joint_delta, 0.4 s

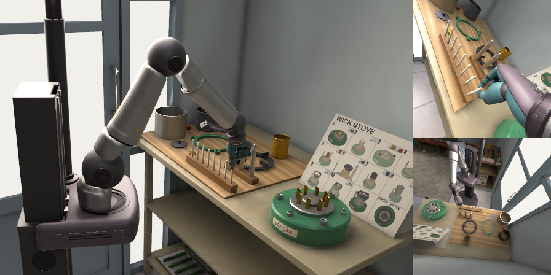R joints 3 28 25 106 44 25 -83, 505 235 115, 3 6 -100, 48 88 6, 0, tips 15 38 124, 16 56 125, 6 44 72, -10 41 64, -22 40 57. Torso joints 615. Base. Camera 64 -1126 776, 22 90 -37, 97 -22 6

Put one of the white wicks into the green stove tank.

R488440448452448588600500t501511496i502489496m500500495r500500496l501501497
